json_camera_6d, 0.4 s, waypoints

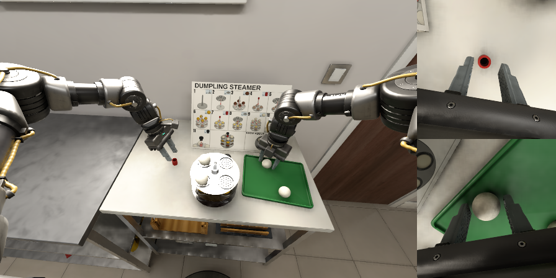R 249 99 693, 0 72 70, 74 47 -48, 50. L -153 62 678, 32 75 58, -33 66 -67, 38. Base. Camera 583, 0 -71 -70
{"right": {"position": [0.249, 0.099, 0.693], "rotation": [0.670, -0.519, 0.531, 0.742, 0.468, -0.479], "gripper": 0.050}, "left": {"position": [-0.153, 0.062, 0.678], "rotation": [0.885, -0.025, -0.464, -0.334, 0.660, -0.673], "gripper": 0.038}, "base": [0.000, 0.000, 0.000]}

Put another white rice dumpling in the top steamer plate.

{"right": {"position": [0.250, 0.099, 0.693], "rotation": [0.672, -0.521, 0.526, 0.740, 0.470, -0.480], "gripper": 0.031}, "left": {"position": [-0.153, 0.062, 0.677], "rotation": [0.885, -0.025, -0.464, -0.334, 0.660, -0.673], "gripper": 0.038}, "base": [0.000, 0.000, 0.000]}
